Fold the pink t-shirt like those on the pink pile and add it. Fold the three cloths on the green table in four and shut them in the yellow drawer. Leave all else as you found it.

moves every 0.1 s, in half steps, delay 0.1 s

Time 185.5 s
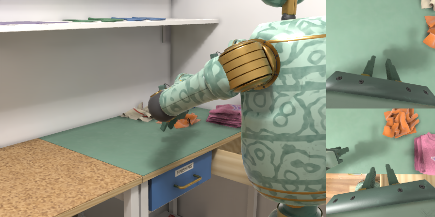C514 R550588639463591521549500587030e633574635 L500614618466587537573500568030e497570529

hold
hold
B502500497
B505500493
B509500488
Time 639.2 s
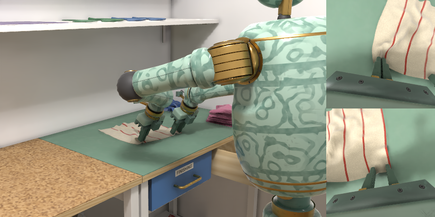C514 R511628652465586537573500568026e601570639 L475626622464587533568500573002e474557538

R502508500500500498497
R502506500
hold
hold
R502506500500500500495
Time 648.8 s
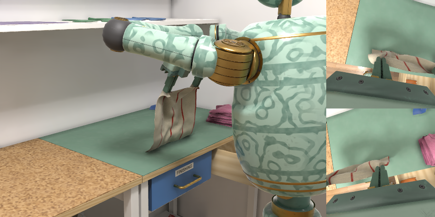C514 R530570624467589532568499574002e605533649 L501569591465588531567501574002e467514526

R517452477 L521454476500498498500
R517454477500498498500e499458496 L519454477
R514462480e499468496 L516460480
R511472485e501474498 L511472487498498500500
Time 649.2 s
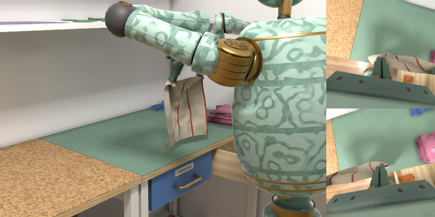C514 R534560619467589531567499575002e605524649 L505559586465589530566500575002e469505523

R506486492 L507486494
hold
hold
R500498500
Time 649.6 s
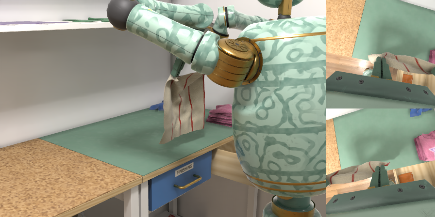C514 R535557618467589531567499575002e605522649 L506556585465589529566501575002e470503523

hold
hold
hold
hold
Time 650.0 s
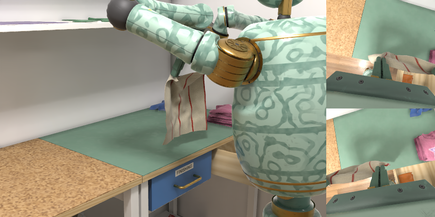C514 R535557618467589531567499575002e605522649 L506556585465589529566501575002e470503523

hold
hold
hold
hold
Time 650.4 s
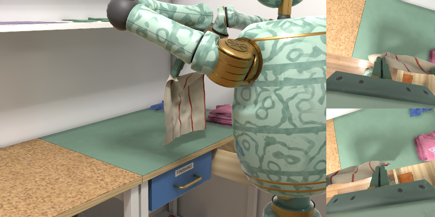C514 R535557618467589531567499575002e605522649 L506556585465589529566501575002e470503523

hold
R508500492498498499500 L508498492497500497500
R517500484495498495500 L516498482495500495500
R527498477492500492500 L526500473494500491500
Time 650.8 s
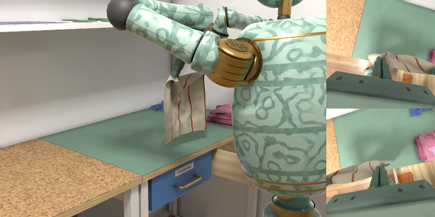C514 R535557617467590530566499575002e606522649 L507556585466589529566501575002e470503523

R536498469491500490500 L533502467491500488500
R539502466489500488500 L537502464489500486500
R539504466487500487500e506488499 L537502464489500486500
R539504466486500483500e504492501 L537506466486500483500
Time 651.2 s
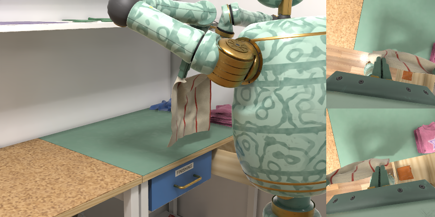C514 R543557610475594523566500575002e608517648 L515557577474594522566500575002e471500522

R536506469484498483500 L533512467483500481500
R524518478486498485500 L523522476486500485500
R514528489489500488500 L513530487491500490500
R509538494 L507540494494500493500e489536513
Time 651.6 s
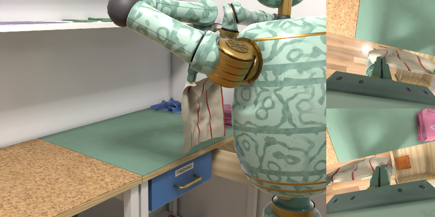C514 R550560605486598512566500575002e608518649 L521560571486598512566500575002e470503522

R505542497 L503544495
R501546498 L503546495
R502546500 L501544498
R502544500500500498500e497540503 L501544498
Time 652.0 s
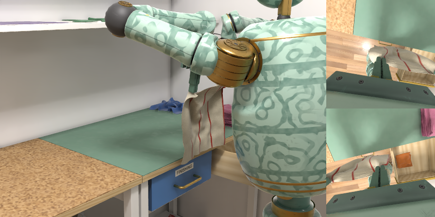C514 R551570604487599511566501575002e607525650 L521570571488599510566500575002e468510525

R502544500e497544503 L501544498
R501546498 L501544498500500498500
R502546500 L501546498
R500546500 L500544500
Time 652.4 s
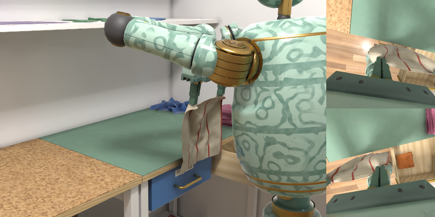C514 R551580604488599510566500575002e607534650 L522580571489599510566500575002e467518527

R500544500 L500544500
R495544505 L495544503e498542507
R490542511 L488542509500500502500e494544501
R483538514 L481538515
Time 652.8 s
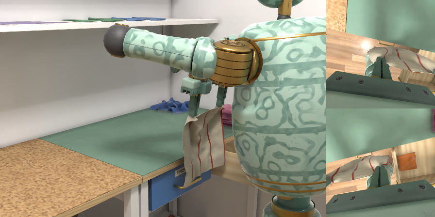C514 R550590605488599510566500575002e607543650 L521590571488599510566500575002e466526529

R480536519502500501500 L479536517
R478534522e501540494 L476532520
R475530523 L475530523502500501500
R473528523 L473528523
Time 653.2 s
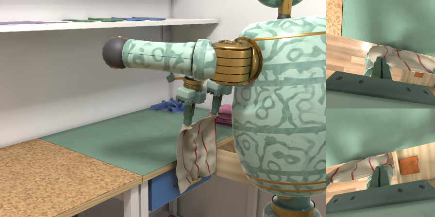C514 R546597608488599511566500575002e607549649 L517597575488599510566500575002e465532528

R473526523502500501500 L471526523
R471524525503500503500 L471526523502500501500
R469522526 L471524525
R470520528 L469522526501500504500
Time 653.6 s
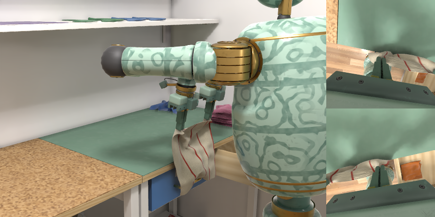C514 R539604614487598512566500575002e606556647 L510604581487598512566500575002e464539526

R470520528 L468520528
R468518528502500501500 L468518528502500501500
R468514528503500503500 L468514528
R468510528e489518490 L468512528
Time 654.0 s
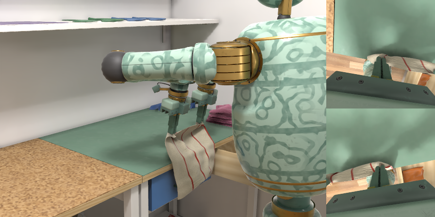C514 R532609621486598512566500575002e604559645 L502609587486598512566500575002e465542526

R466508529 L468508530502500501500
R466506531502498501500 L466506531503500503500
R464500531503498503500 L464502529503500503500
R464496529503500505500 L464498529503500503500
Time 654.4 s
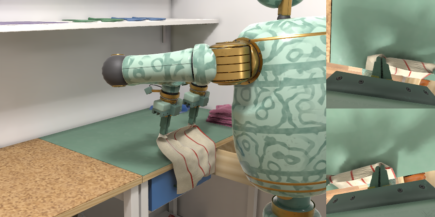C514 R524611627485598513566500576002e601561643 L495611594485598513566500575002e465544527

R462494532505500505500 L464494531503500505500
R462490532505500505500 L464492531506500507500
R464488531506500507500 L464490531505500505500
R464486531506500507500 L464490531505500505500
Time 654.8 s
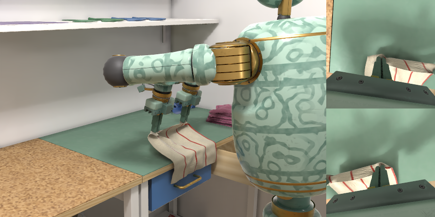C514 R517610633482597515566500575002e597561641 L488610600482597516566500575002e466544528

R464486531503500505500 L466488531505500505500
R464484531503500505500 L466488531505500505500
R464484531506500507500 L464486529504500507500
R464482529506500507500 L466484529504500507500
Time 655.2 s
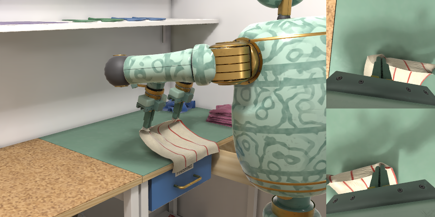C514 R509608641478596519566500575002e592560639 L479608608479596519566500575002e467544530

R466480531506500507500 L466482529506500507500
R466478529506500507500 L466482529506500507500
R468478528506500507500 L470480528505500505500
R475480523505500505500 L475482523505500505500
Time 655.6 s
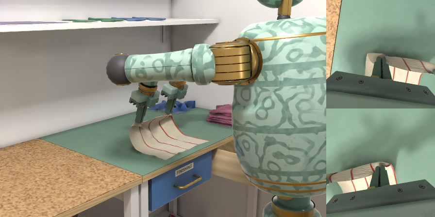C514 R501604647474594522566500575002e587557637 L472604614474594523566500575002e468543533

R481482515 L483486514
R489488507502500501500 L491492506
hold
hold
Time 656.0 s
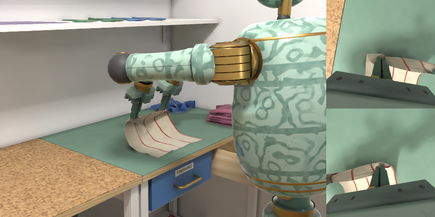C514 R498602650472593524566500575002e585556636 L469602617473593524566500575002e468543533

hold
hold
hold
L501500498
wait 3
R507500496502500501500 L507498494503498503500
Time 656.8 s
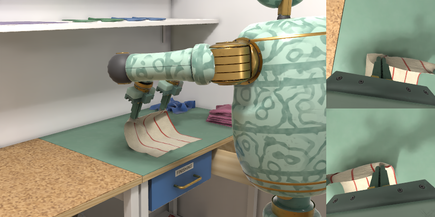C514 R498602650472593524566500575002e585556636 L469602617473593524566500575002e468543533

R516500490503500503500 L516500490
R525502486503500505500 L523502486503500505500
R529506483506500507500 L528506481506500507500
R530510478506500507500 L530508478506500507500
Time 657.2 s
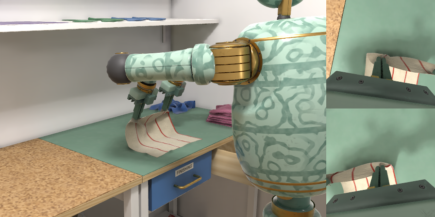C514 R501602648469591526566500575002e591559639 L473602615469591527566500575002e467543531

R530510478505500505500 L530510478505500505500
R530512478505500505500 L530512478505500505500
R530516478503500505500 L530514478503498505500
R528518479503500503500 L528518479503498505500
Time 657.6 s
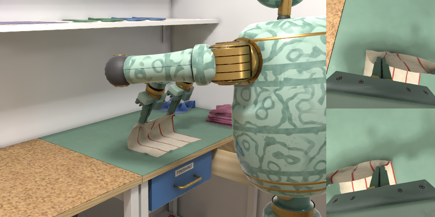C514 R508605643465589530566500575002e598562641 L479605610466589531566500575002e466545529

R526522479502500501500 L525522477
R524522480502500501500 L524524478500500502500
R522524478503500503500 L522524478501500504500
R522526480 L522526478503500503500
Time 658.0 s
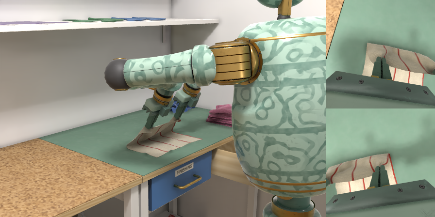C514 R513609639464588532566500575002e602565642 L484609606463588532565500576002e466547528

R522528480502500501500 L522528480
R520528481 L521528483
R521530483 L521530483
R519530483 L519530483
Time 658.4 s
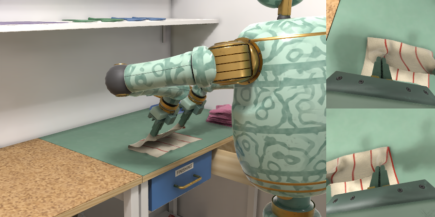C514 R518616634462586533566500575002e607571641 L489616602462587533565500576002e467552528

R519532483 L517530484
R514526489 L513526487
R510518491 L510520489
R505508497 L505508495
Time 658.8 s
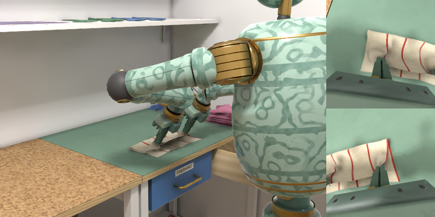C514 R521622632462586533566500575002e609573640 L492622599462587533565500576002e468555527

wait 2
L500500500
hold
R501502498 L501500498
R505506495 L503506495
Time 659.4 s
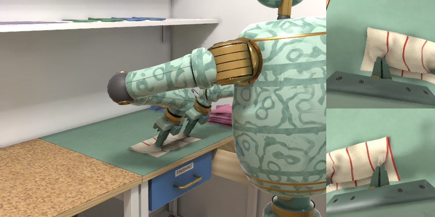C514 R521623631462587533566500575002e609574640 L492623598462587533566500576002e468556527

R509510494 L504510493
R509512494 L507512494500502502500
R507514494 L507512494
R505514495 L505514497500500500500
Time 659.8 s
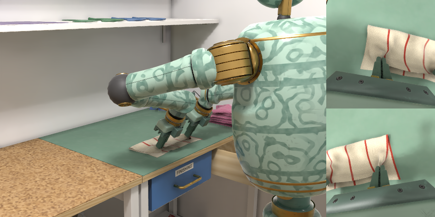C514 R523626630462587533566500575002e610576639 L494626597462586533566500575002e469558527

R503512495 L503512497
hold
L502500500
R500500500 L502500500
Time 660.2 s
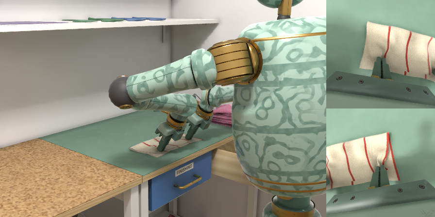C514 R523628629462586533566500575002e611577638 L494628597462586533566500575002e469559527

hold
R502500500500500500507 L500500498500500500507
R502500501 L499500496
R505500503500500500513 L497500495500500500507
R505500505 L495500495
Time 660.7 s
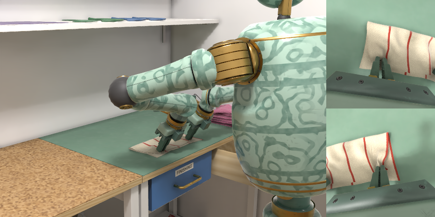C514 R524628630462586533566500575002e611577639 L494628596462586533566500575015e469559526

R505500505500500500519 L494500493500500500506
R506500507 L496500493
R505498505500500500506 L497500495500500500506
R505498505 L497500495
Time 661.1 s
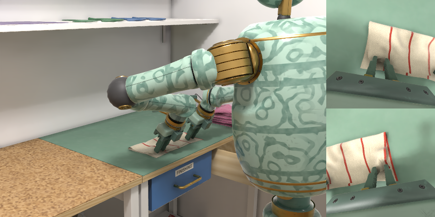C514 R525628631462587533566500575027e612576639 L493628595462586533566500575027e468559525

R503500505500500500506 L497500495500500500506
R503500505 L494500493
R505498505500500500507 L494500493500500500507
R505498505 L494500493
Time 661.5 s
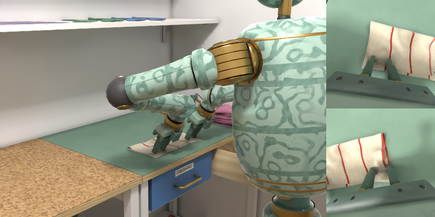C514 R526628632462587533566500575040e614576640 L492628594462586533566500575040e467559523

R505500503 Le498492499
hold
L500500498
hold
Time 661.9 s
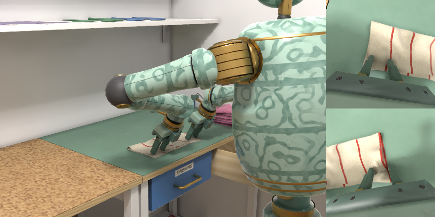C514 R526628633462587533566501575040e615576640 L491628594462586534566500575040e467558523

hold
R500484500 L500486498498500499500
R500470500 L500472498495500497500
R502460500 L500462498495506495500
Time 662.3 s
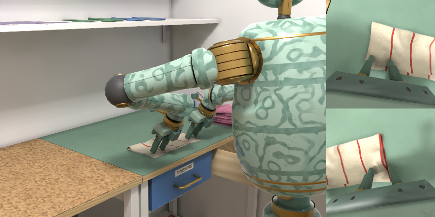C514 R526625633462587533566500575040e614575640 L491625593463587532566500575040e466556523

R504460499501500498500 L500460498492514494500
R502472500e494482510 L496468501491524496500
R501488498 L497482503491532498500
R501492498 L497488503491536498500
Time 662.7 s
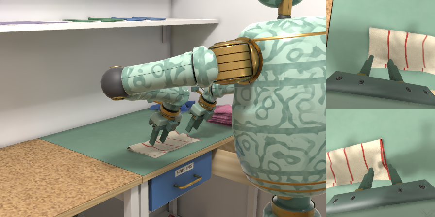C514 R527619633463587533566499575040e614572642 L490619593471590532578503563040e464551520

R501494498 L497488503494536499500
R503494495 L495488503494536499500
R503494495 L493490506492538500500
R503496495498500499500 L492490508492538500500
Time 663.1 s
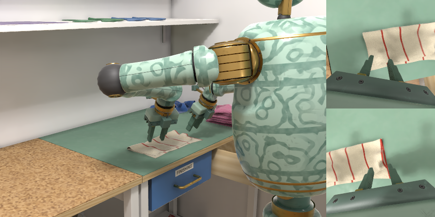C514 R527618632463587533566499575040e614571642 L489617594481592533592505538040e463548517

R502496493 L492490508494536499500
R502496491 L492490508494536499500
R502494491500500500503 L490492509492538500503
R502496493 L490492509492538500500
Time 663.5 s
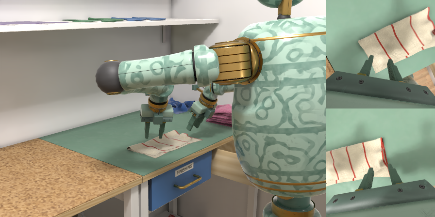C514 R528617630464587532566500575043e613571642 L487615596490594532599506511043e462546515

R501496494 L492492508491538498500
R502498491 L490492509494536499500
R502498491500500498500 L490494511494536499500
R500498492 L490494511492538500500
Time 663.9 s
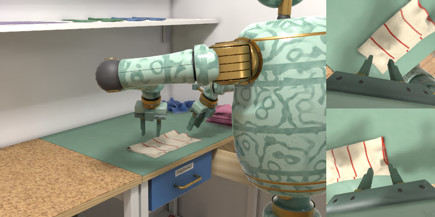C514 R528617629464588532566499575043e613571642 L485613598500596527598505483043e462545516

R501496494 L490494511492538500500
R501496494 L490496511494536499500
R500498492 L492496510494536499500
R498498490498500500500 L494496510492538500500
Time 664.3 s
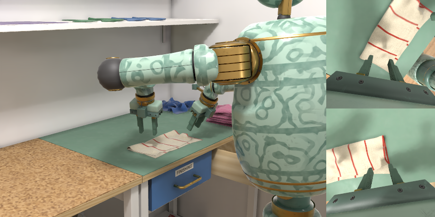C514 R528616628464588532566499575043e612571642 L483613600506597522591503459043e463545519

R498498492 L492498508492538500500
R499500494 L494498508494536501500
R496500493500500498503 L494498508495536503500
R496500491 L495498512497538503500e508496525
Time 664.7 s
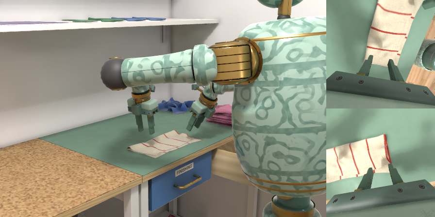C514 R527617626465588531566500575046e610571642 L481612603511599513574501432043e465545525

R494500491 L495500514499538504500
R493500489 L497500515499538504500
R493500489 L499500515499536504503
R491502488500500498500 L500502516499536504500
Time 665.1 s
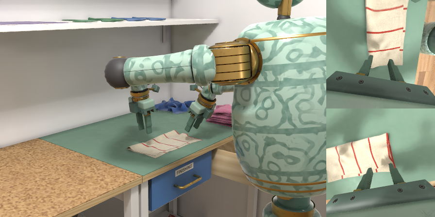C514 R525617624465588531566500575046e608572641 L480612606512599508551501414046e467546530

R490502486 L498502519499536504500
R490502486 L499502521499538506500
R490502486498500500500 L501502520501538506500
R488504484 L505502521501536504500
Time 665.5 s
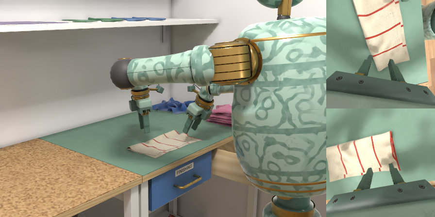C514 R523618621466589531566499575046e605572639 L480613611510599505525502403046e470547536

R488504482500500498503 L503502522499536504500
R488504482500500498500 L503502522499538504500
R488504484 L505502521499538504500
R488504484 L507504519499536506500
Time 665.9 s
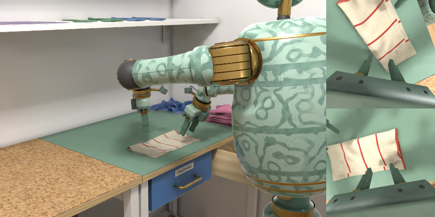C514 R520619618467589530566499575049e601573637 L481614615508600501496501400046e475549543

R488504482 L509504519501536506503
R488506484 L509504519501536504500
R486506485498500499500 L510506518499538504500
R483508481 L515512519499538504500
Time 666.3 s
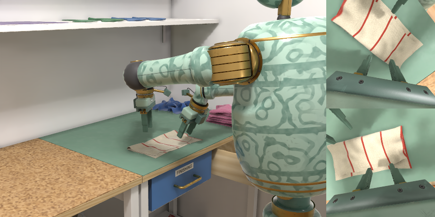C514 R517620614467590529566499575049e597574634 L483615620504600499468500405049e480551548

R481512480 L519518518501536504500
R478518478 L523528519503536503500
R476522479 L525536519505536505500
R480520484 L524534515503530503500e522514513
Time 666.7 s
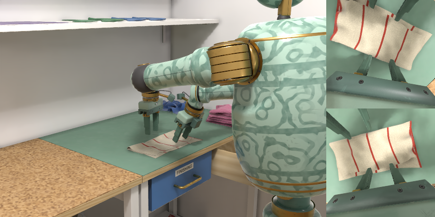C514 R512624610468590529566500575049e592576630 L488621624501600499443500418049e485555553

R487512489 L519524510502520501500
R494506491 L509512504502510501500
hold
L500498500500500500500
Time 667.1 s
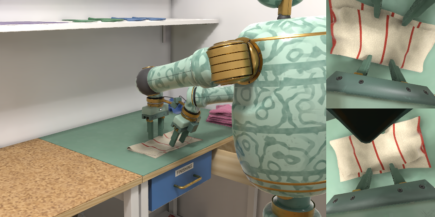C514 R510626608467590529566500575049e591577628 L490625625500600500435500424049e487556554

L502498500
hold
R500502500502500501500 L502504500
R501504498 L502510500
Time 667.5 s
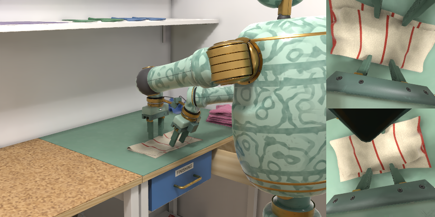C514 R510626608467590530566499575049e591577628 L490625625500600500435500424049e487556554

R503506495501500504500 L501512498500502500500
R501506496501502504500 L501512498
R501506498502502501500 L503512497
R501504498502500501500 L504512499500502500500
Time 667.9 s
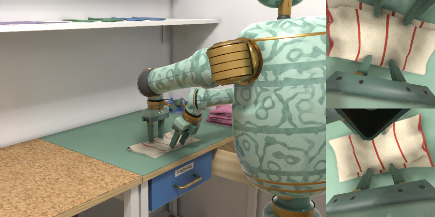C514 R511628608466589531567500574049e591578627 L491628625500600500435500424049e488558554

R501502498
R501500498500500502500 L500500500500500500497
hold
R500500500 L500498498500500500503
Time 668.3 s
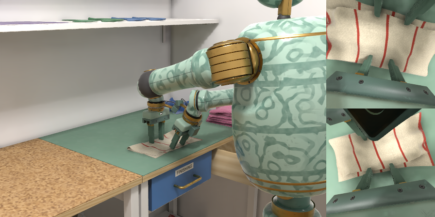C514 R511628607465588531567500575049e592579627 L491629625500600500434500425046e489558554

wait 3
L502500500
hold
L500502500
R500500500 L497502503
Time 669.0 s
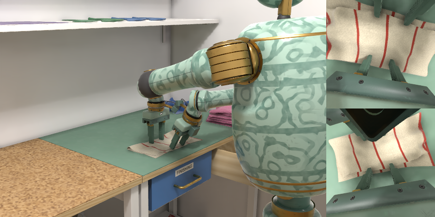C514 R511628608465588531567500575049e592579627 L491629625500600500434500425049e489558554

R500502500 L497502503
L497502503
L497500503
L495500503
